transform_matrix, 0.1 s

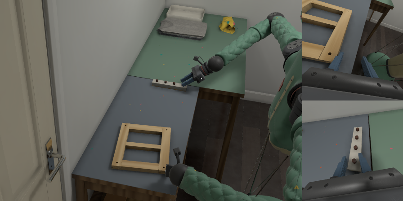R 619 -359 48, 77 22 -60, 27 -96 0, 36. L 527 312 20, 12 -78 -61, -99 -15 0, 56. Camera 434 1501 1156, 16 -81 -56, -97 -23 6
right matrix: 0.580 0.271 0.769 0.619 0.164 -0.963 0.216 -0.359 0.798 0.001 -0.602 0.048; gripper: 0.036
left matrix: 0.095 -0.989 0.117 0.527 -0.607 -0.151 -0.780 0.312 0.789 0.003 -0.614 0.020; gripper: 0.056

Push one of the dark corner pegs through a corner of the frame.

right matrix: 0.579 0.270 0.769 0.619 0.164 -0.963 0.215 -0.360 0.798 0.002 -0.602 0.040
left matrix: 0.094 -0.989 0.117 0.527 -0.606 -0.150 -0.781 0.311 0.790 0.002 -0.613 0.020
